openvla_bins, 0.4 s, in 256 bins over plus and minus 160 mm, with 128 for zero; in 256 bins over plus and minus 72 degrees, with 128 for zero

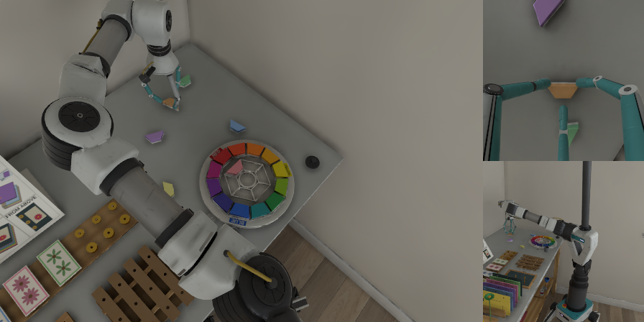R -226 -195 966, -8 46 88, -57 -75 34, 47, tips 0 -30 199, 26 15 200, -27 15 199. Base. Camera 818, 7 -46 -88

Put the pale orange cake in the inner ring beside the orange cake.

127 132 134 128 128 128 70 128 128 128 128 128 128 128 128 128 128 128 128
